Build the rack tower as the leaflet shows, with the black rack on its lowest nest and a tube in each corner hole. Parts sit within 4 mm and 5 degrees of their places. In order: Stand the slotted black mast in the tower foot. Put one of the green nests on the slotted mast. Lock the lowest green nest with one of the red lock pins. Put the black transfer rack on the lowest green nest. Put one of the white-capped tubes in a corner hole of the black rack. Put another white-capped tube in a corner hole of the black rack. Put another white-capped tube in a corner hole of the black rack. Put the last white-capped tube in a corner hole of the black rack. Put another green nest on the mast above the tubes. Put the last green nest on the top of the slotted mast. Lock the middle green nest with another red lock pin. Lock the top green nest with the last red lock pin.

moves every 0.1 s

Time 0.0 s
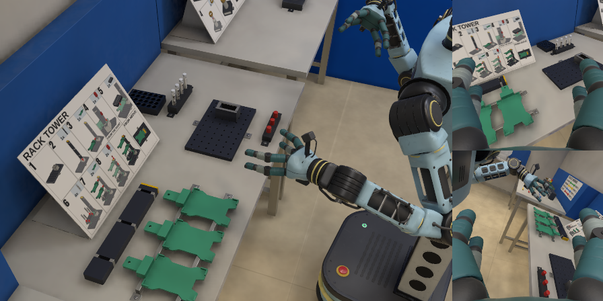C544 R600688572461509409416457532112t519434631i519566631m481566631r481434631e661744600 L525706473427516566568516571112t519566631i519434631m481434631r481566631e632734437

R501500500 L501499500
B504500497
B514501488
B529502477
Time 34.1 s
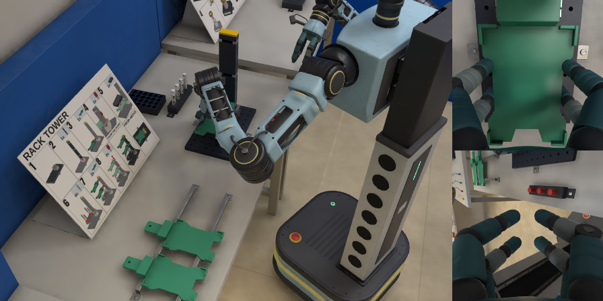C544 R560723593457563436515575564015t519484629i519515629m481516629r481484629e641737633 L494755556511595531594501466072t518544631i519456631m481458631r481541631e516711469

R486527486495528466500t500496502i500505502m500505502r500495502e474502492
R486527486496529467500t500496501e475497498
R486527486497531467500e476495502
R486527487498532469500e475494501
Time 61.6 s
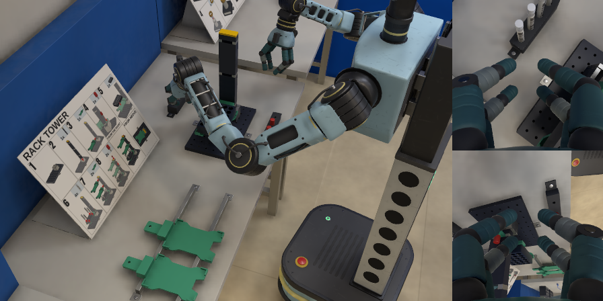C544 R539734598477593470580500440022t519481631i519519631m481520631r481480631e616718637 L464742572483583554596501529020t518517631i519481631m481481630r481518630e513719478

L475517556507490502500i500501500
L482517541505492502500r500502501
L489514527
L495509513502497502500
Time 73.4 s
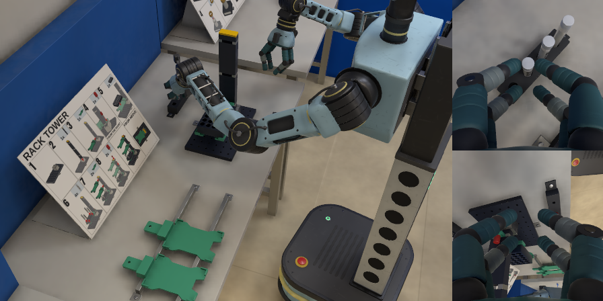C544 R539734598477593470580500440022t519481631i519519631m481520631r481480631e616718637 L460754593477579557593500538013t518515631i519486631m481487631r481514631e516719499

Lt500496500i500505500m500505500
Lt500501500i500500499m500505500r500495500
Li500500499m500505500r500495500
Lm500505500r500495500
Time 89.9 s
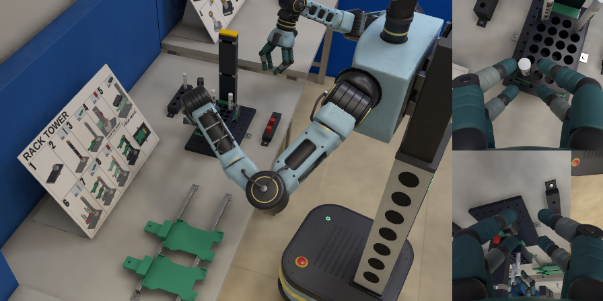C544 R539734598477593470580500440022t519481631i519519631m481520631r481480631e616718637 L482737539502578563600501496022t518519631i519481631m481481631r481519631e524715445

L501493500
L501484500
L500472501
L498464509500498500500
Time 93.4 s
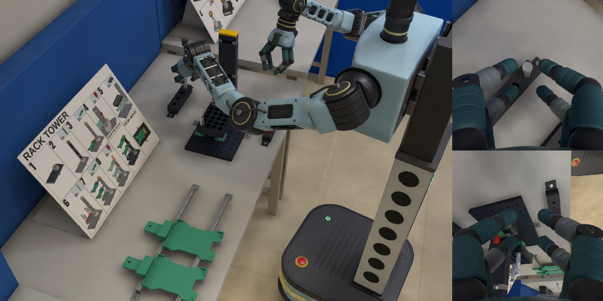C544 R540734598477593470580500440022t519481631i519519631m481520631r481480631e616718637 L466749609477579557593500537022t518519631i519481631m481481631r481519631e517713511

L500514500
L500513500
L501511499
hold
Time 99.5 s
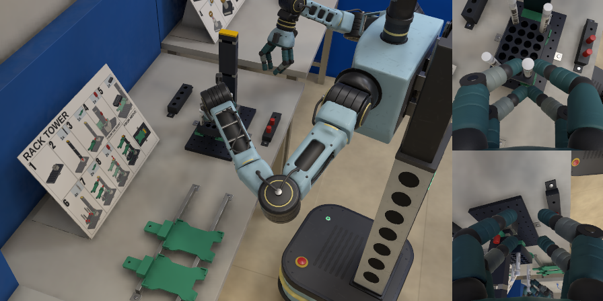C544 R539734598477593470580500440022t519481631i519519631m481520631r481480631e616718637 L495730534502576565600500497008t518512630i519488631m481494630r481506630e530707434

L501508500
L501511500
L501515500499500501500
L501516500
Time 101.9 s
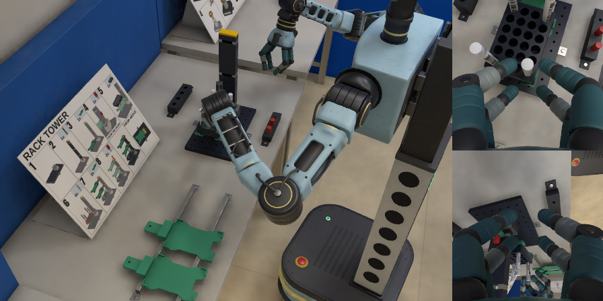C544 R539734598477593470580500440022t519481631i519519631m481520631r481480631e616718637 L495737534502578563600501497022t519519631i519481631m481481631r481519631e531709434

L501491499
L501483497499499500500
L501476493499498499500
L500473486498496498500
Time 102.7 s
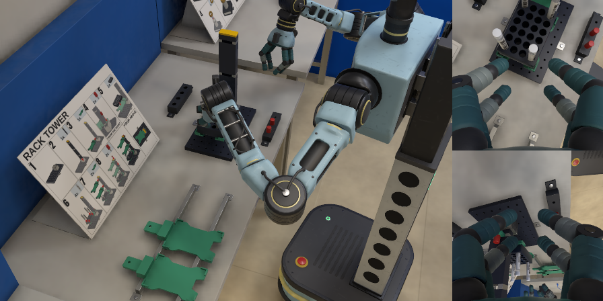C544 R539734598477593470580500440022t519481631i519519631m481520631r481480631e616718637 L493727524498581558600497509053t519536632i519466632m481466632r481533632e533705430

L492513444490478493500
L491516442490477493500r500509499
L491518441490476493500
L491518441490476494500
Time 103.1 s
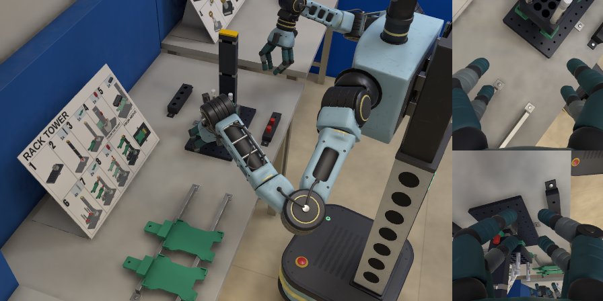C544 R539734598477593470580500440022t519481631i519519631m481520631r481480631e616718637 L490730509492586551595491530086t519551631i519449631m481449631r481551631e543712428

L491519441490475494500
L491518441490475495500
L491519441490475495500
L491518441491475496500
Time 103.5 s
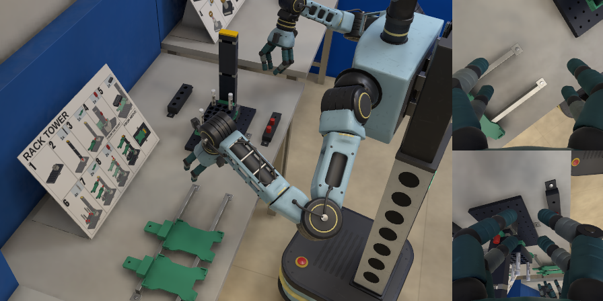C544 R539734598477593470580500440022t519481631i519519631m481520631r481480631e616718637 L486737487485591538581490558087t519552631i519449631m481449631r481552631e553717427

L491519441492474497500
L492518441492474498500
L492519442492474499500e522502498
L492519443493475500500
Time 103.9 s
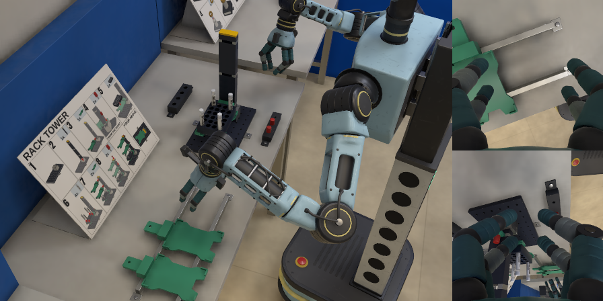C544 R539734598477593470580500440022t519481631i519519631m481520631r481480631e616718637 L483743469479594526562493578087t519552631i519449631m481448631r481552631e560719426

L492519445493476500500
L493519451494479501500
L495517460495482501500
L497515472496487501500
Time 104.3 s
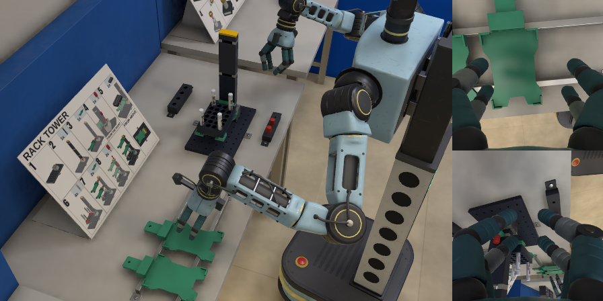C544 R539734598477593470580500440022t519481631i519519631m481520631r481480631e616718637 L480749452474595514541497591087t519552631i519449631m481448631r481552631e565720427

L498511482
L500507491498496500500
L501503496499498500500
hold
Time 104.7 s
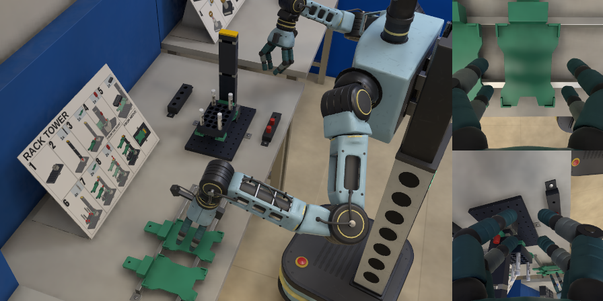C544 R539734598477593470580500440022t519481631i519519631m481520631r481480631e616718637 L479752448473596510535500594087t519552631i519449631m481448631r481552631e566720427

hold
hold
L500504501
L499510502
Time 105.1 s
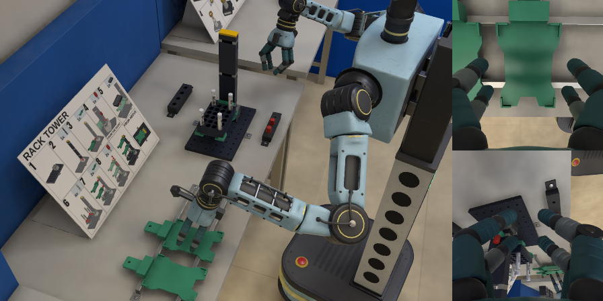C544 R539734598477593470580500440022t519481631i519519631m481520631r481480631e616718637 L479753448473596510534500594087t519552631i519449631m481448631r481552631e567720427

L497520503
L496527503
L496530503e502504502
L498529502500499501500e502503502
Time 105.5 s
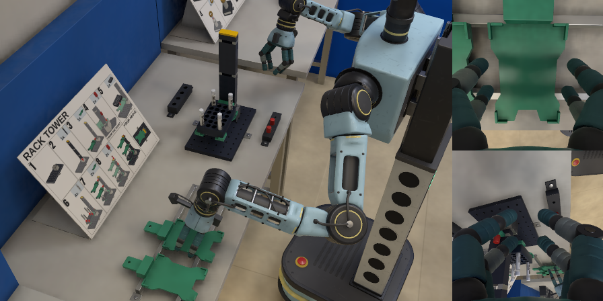C544 R539734598477593470580500440022t519481631i519519631m481520631r481480631e616718637 L478761449473596510534500594087t519552631i519449631m481448631r481552631e566722428

L499523501
L501516501
hold
hold
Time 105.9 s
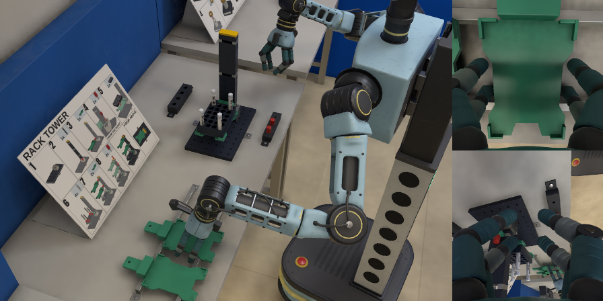C544 R539734598477593470580500440022t519481631i519519631m481520631r481480631e616718637 L477767449472596510534500594087t519552631i519449631m481448631r481552631e567722428

hold
Lt500495500i500505500m500505500r500494500
Lt500489500i500511500m500511500r500489500
Lt500498500i500504500m500504500r500496500
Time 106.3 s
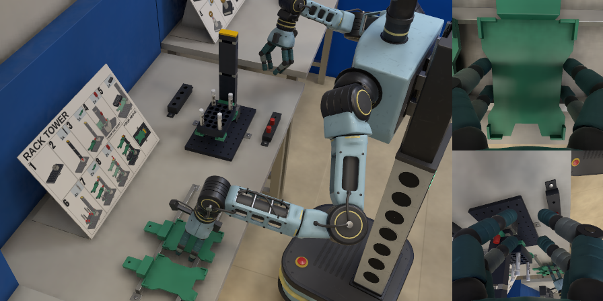C544 R539734598477593470580500440022t519481631i519519631m481520631r481480631e616718637 L477767449472596510534500594076t519545631i519454631m481454631r481545631e567722428

Lt500490500i500517500m500516500r500483500
Lt500481498i500530496m500529496r500471496
Lt500473496i500539492m500537492r500462492
L501499500m500535493
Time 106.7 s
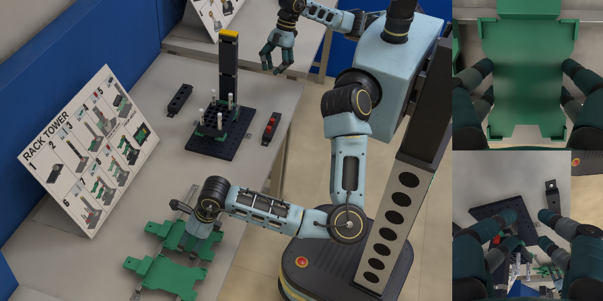C544 R539734598477593470580500440022t519481631i519519631m481520631r481480631e616718637 L477767449472595510534500594072t519544631i519456631m481458631r481541631e567722428

Lt500476497r500465493
Lt500478497i500535493m500532494r500468494
Lt500480498i500533494m500529495r500470495
Lt500481499i500532495m500528496r500472496
Lt500482499i500530496m500527496r500473496
Lm500526497
L501497501r500473496
L501492501500501500500t500481498m500527496
L501483505499503499500
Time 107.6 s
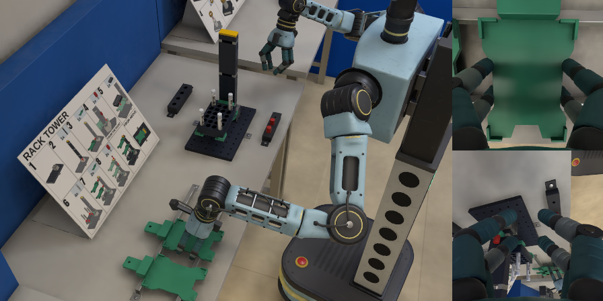C544 R539734598477593470580500440022t519481631i519519631m481520631r481480631e616718637 L477766449472596510534500594072t519544631i519456631m481458631r481541631e567722428

L502474512499507499500
L503466523498512499500
L504461534498517498500
L505459543498521498500
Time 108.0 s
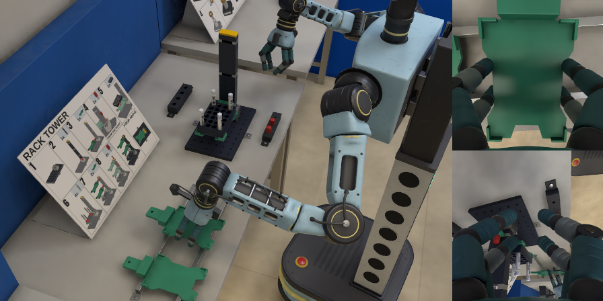C544 R539734598477593470580500440022t519481631i519519631m481520631r481480631e616718637 L478759453474596511541501591072t519544631i519456631m481458631r481541631e564720427

L505460548498524497500t499482499m500526496r500474496
L505461550498526497500e464479495
L506463550499527497500e462476496
L506464550500527497500e460473498
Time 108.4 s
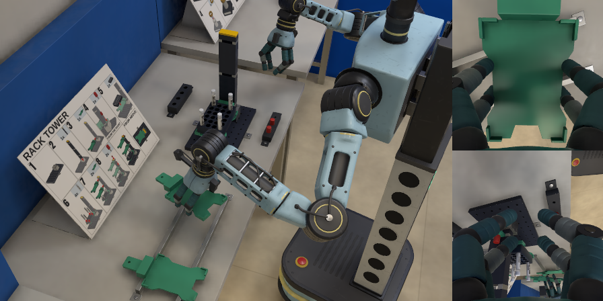C544 R539734598477593470580500440022t519481631i519519631m481520631r481480631e616718637 L479746468480597514563502577072t518544631i519456631m481458631r481541631e553714425

L506466550500527498500e460471500
L506469550500526498500e460467502
L506472550501526499500e461463504
L506475550502526499500e463454504
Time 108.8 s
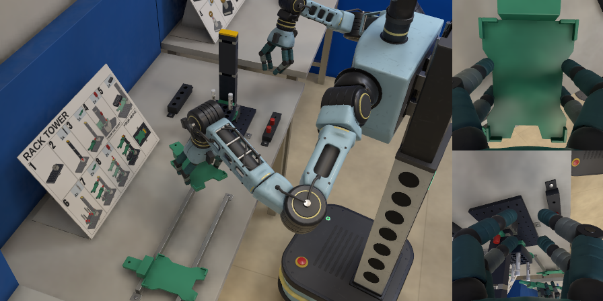C544 R539734598477593470580500440022t519481631i519519631m481520631r481480631e616718637 L481735487488598518585501553072t518544631i519456631m481458631r481541631e540704426

L506477550502527499500
L506480550503526499500
L506482549503526499500
L506485548504525500500
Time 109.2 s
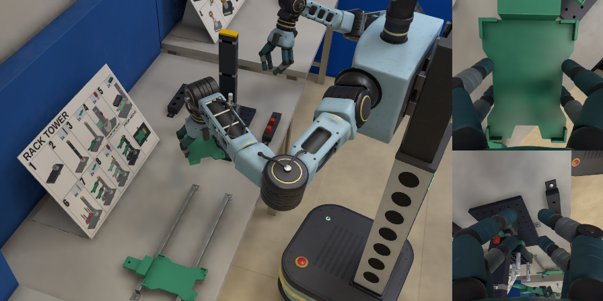C544 R539734598477593470580500440022t519481631i519519631m481520631r481480631e616718637 L483729501495598521596499529072t518544631i519456631m481458631r481541631e529682428

L505487548504525500500
L505490549505525500500
L505493551505526501500
L505495552506526501500
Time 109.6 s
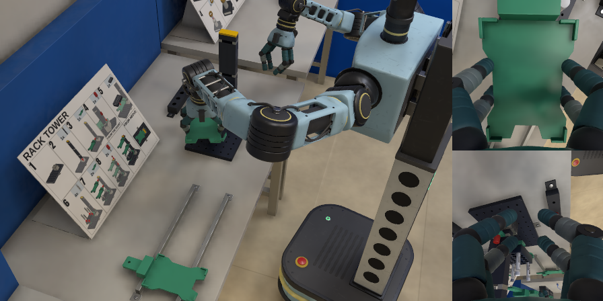C544 R539734598477593470580500440022t519481631i519519631m481520631r481480631e616718637 L484726518503597525600498498072t518544631i519456631m481458631r481541631e521659439

L506496552506525501500
L507497549506522501500
L508498545506518501500
L508499537505512501500
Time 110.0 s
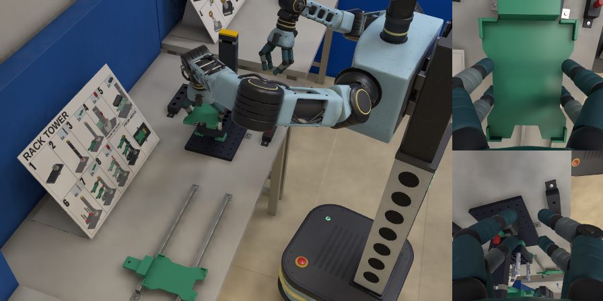C544 R539734598477593470580500440022t519481631i519519631m481520631r481480631e616718637 L486725534509596528596500472072t518544631i519456631m481458631r481541631e515653452

L507500527503507500500
L505500517
hold
hold
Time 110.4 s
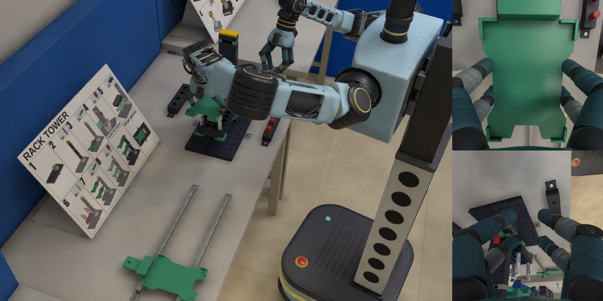C544 R539734598477593470580500440022t519481631i519519631m481520631r481480631e616718637 L488725541510595529594500467072t518544631i519456631m481458631r481541631e513652458

hold
hold
L502499502502500500500
L503499504
L505499507502500500500
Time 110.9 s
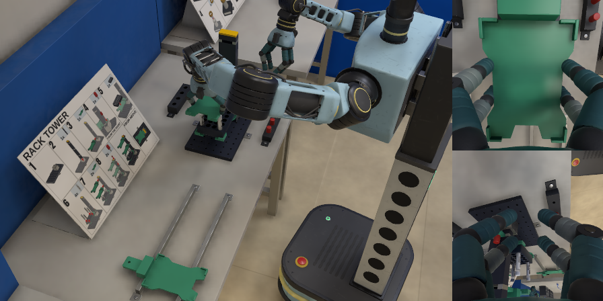C544 R539734598477593470580500440022t519481631i519519631m481520631r481480631e616718637 L488725542511595531594500466072t518544631i519456631m481458631r481541631e513652458

L506498510502500500500
L507498514
L508498517
L509499520
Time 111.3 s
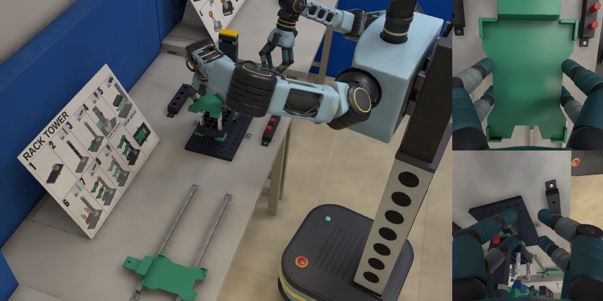C544 R539734598477593470580500440022t519481631i519519631m481520631r481480631e616718637 L490725546511594532594501466072t518544631i519456631m481458631r481541631e512651460

L509499522
L509499521
L508499519
L506499514
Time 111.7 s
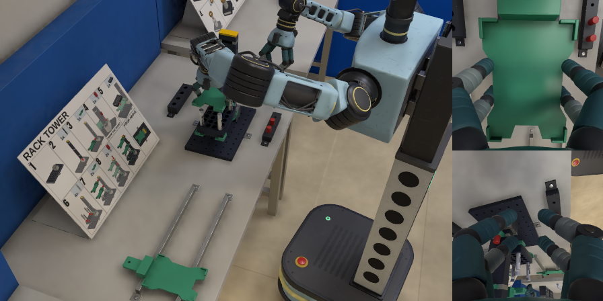C544 R539734598477593470580500440022t519481631i519519631m481520631r481480631e616718637 L492725553511594532594501466072t518544631i519456631m481458631r481541631e511649466

L504499509
hold
hold
L502499501t501481499i499530495m499526496r499473496
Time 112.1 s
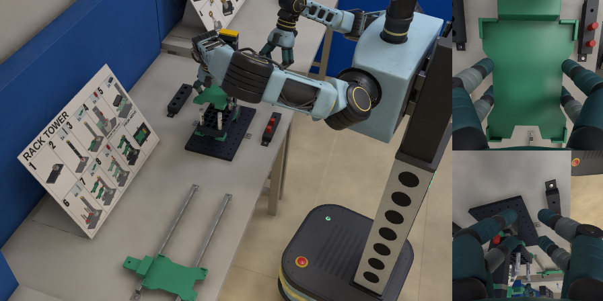C544 R539734598477593470580500440022t519481631i519519631m481520631r481480631e616718637 L493725555511594532594501467072t518544631i519456631m481458631r481541631e511649468

Li499530495m499526496r499473496
Li499530495m499526496r499473496
Li499530495m499526496r499474496
Li499530495m499526496r499474496
R502501498500501500500 Lt500490500i499515499m499513499r499486499
R502502495500504500500 Lt499500500i500499500m500499500r500499500
R503506489500508500500 Lt500502500i500498500m500498500r500502500
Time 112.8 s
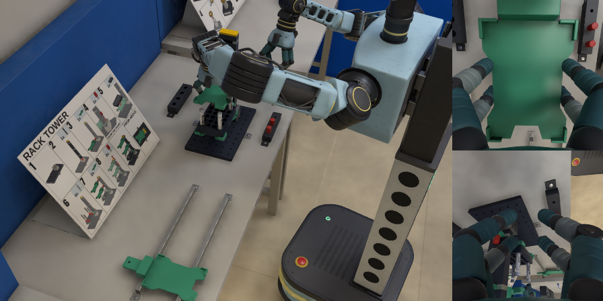C544 R539734597477593471579500439022t519481631i519519631m481520631r481480631e616718637 L493725555511594532594501466074t519545631i519455631m481457631r481542631e511649468

R504511482501514501500 Lt500504500i500496500m500497500r500504500
R505516475501519501500 Lt501509500i500492500m500491500r500511500
R505518469500522502500 L501499500t500508500i500491500m500490500r500512500
R505520466500524502500 L501495499t500505500i500496500m500492500r500509500
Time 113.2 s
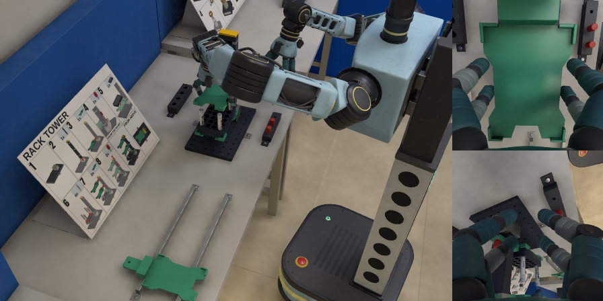C544 R540739591472593476567501426022t519481631i519519631m481520631r481480631e617722634 L493725555511594532594501466089t519553631i519448631m481449631r481551631e511649468

R505520465499525503500 L501489499t500501500m500497500r500503500
R506521465499526503500 L500479495r500499500
R506521465498526503500 L499469489t500499500m500501500
R506521465498526504500 L497463476500499500500t500497501i500503501m500504501r500496501
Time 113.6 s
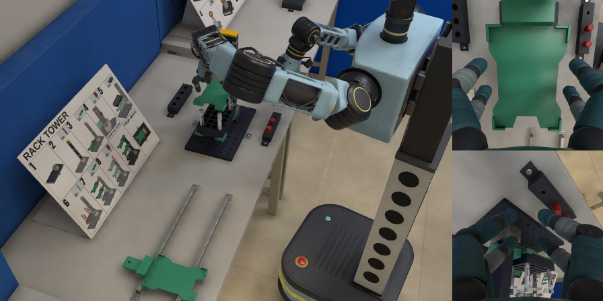C544 R541746580463592485543502410022t519481631i519519631m481520631r481480631e617728629 L493720554511594532594501466091t519554631i519447631m481446631r481553631e512647466

R506520465497526505500e498517480 L495463460t500493501i500510501m500510501r500490501
R506520467497524505500e496511486 L492469446499498500500t500498500i500503500m500503500r500497500
R505521470497521505500e494505491 L490476436499498500500t500495500i500507500m500507500r500492500
R504520477498516504500e494502495 L489485430498497500500t500503499i500495499m500496499r500504499
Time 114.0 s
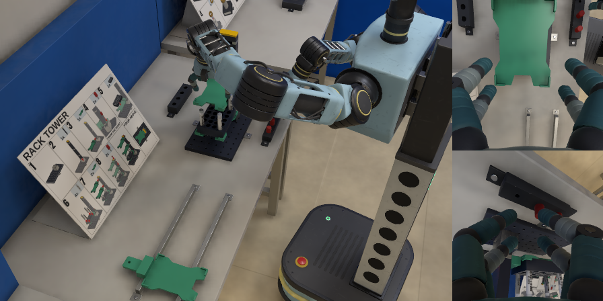C544 R543752569456589493517501401022t519481631i519519631m481520631r481480631e616733623 L490709539510594533595502468080t519549631i519453632m481452632r481547632e517649452

R503516484498511503500e496499498 L489493428498496499500
R503511491e497499500 L489499427498495499500
R502506496e499498501 L489504426497495499500r500503500
L489508427497494499500
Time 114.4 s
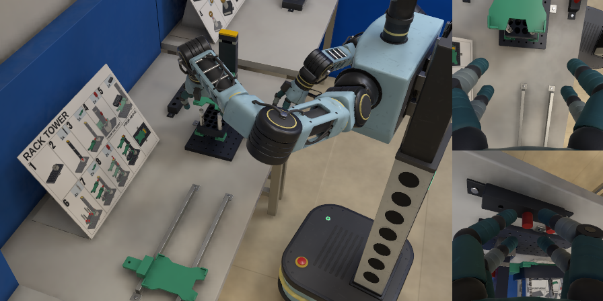C544 R543757565453588497507500400022t519481631i519519631m481520631r481480631e615733623 L487707519509594533596501472087t519551631i519449631m481449631r481551631e524663434

L490512427496493499500
L490515428496491499500e519575482
L490517428496490499500e520569490
L490520428495488499500e522558494
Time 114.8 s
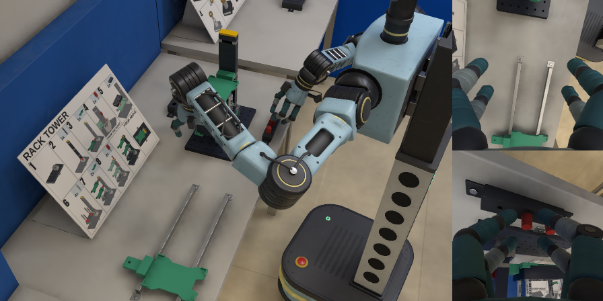C544 R543757565453588496507500400022t519481631i519519631m481520631r481480631e615733623 L482711492506594532598500481088t519552631i519448631m481449631r481552631e531688427

L490522428495486499500e524541494
L490524429495484498500e526525491
L490526429495482498500e528512488
L490527430495480499500e527506488
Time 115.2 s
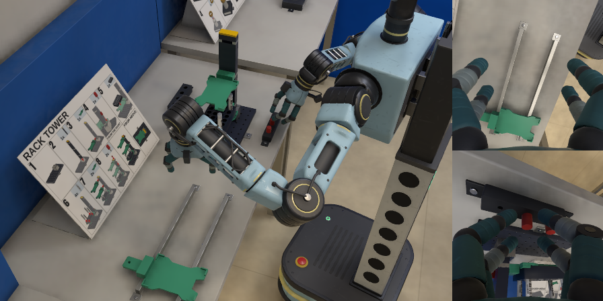C544 R543757565453588496507500400022t519481631i519519631m481520631r481480631e615733623 L478719470503595530600498498088t519552631i519448631m481448631r481552631e539699424

L491528432495478499500e526504489
L491529436495476500500e523506492
L492529440495474500500e520508495
L493528446495474500500e517509497
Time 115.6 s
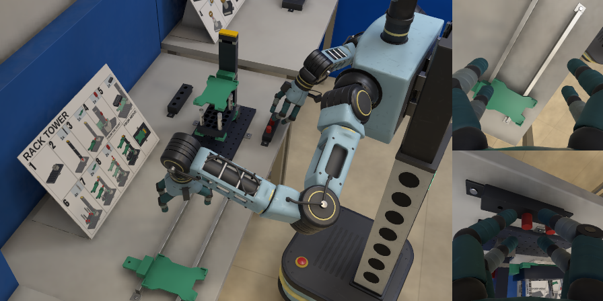C544 R543757565453588496507500400022t519481631i519519631m481520631r481480631e615733623 L474727452497596527598497519088t519552631i519448631m481448631r481552631e547702422

L494527452496473500500
L495525458497473501500
L496524463498473501500
L496522468498473502500
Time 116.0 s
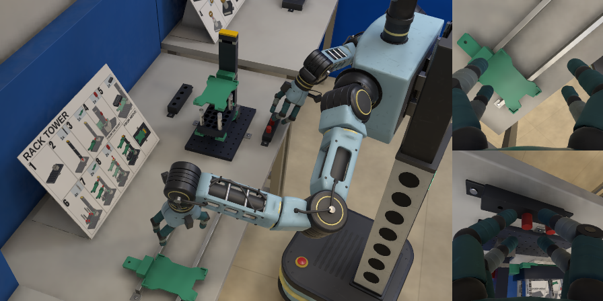C544 R543757565453588496507500400022t519481631i519519631m481520631r481480631e615732623 L472736435489597522587498550088t519552631i519448631m481448631r481552631e551705421

L497521471499473502500
L497520475499474502500
L498519478500474502500
L499518482500474502500
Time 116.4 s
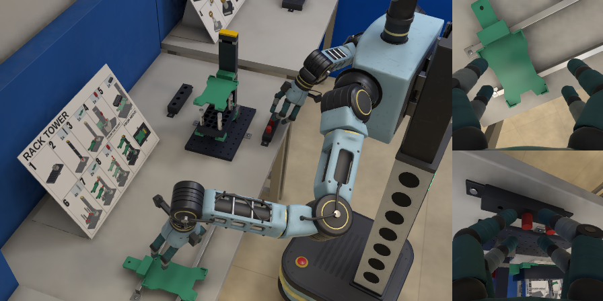C544 R543757565453588496507500400022t519481631i519519631m481520631r481480631e615732623 L470742427483597518571499570088t519552631i519448631m481448631r481552631e554708422

L499517484501474502500e511508501
L499516487501475503500
L500516489502477503500
L500515492501481503500e507514506
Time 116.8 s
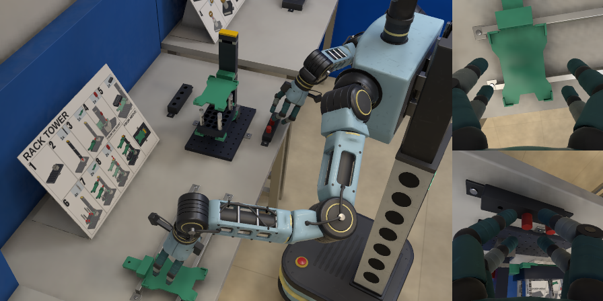C544 R543757565453588496507500400022t519481631i519519631m481520631r481480631e615733623 L469748422476596514548500588088t519552631i519448631m481448631r481552631e557711422

L501513495501487502500
L501510497500492501500
hold
L501502500
